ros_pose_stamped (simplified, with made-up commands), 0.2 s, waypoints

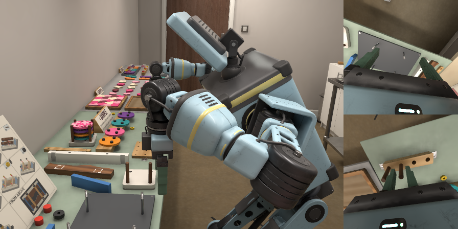R 363 -609 77, -1 0 -100, 14 99 0, 27. L 401 384 202, 0 0 -100, 0 100 0, 110. Base. Camera 448 1102 604, -10 -94 -32, -100 10 2
right_pose: {position: {x: 0.3629, y: -0.6087, z: 0.0769}, orientation: {x: -0.072, y: -0.997, z: 0.001, w: 0.004}}
right_gripper: {position: 0.0267}
left_pose: {position: {x: 0.4007, y: 0.3839, z: 0.2023}, orientation: {x: 0.000, y: -1.000, z: -0.002, w: 0.000}}
left_gripper: {position: 0.1100}
base: {forward: 0.0000, left: 0.0000, turn_left: 0.000}

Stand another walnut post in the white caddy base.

right_pose: {position: {x: 0.3629, y: -0.6088, z: 0.0778}, orientation: {x: -0.072, y: -0.997, z: 0.001, w: 0.004}}
right_gripper: {position: 0.0000}
left_pose: {position: {x: 0.4007, y: 0.3838, z: 0.2023}, orientation: {x: 0.000, y: -1.000, z: -0.002, w: 0.000}}
base: {forward: -0.0002, left: -0.0001, turn_left: 0.000}
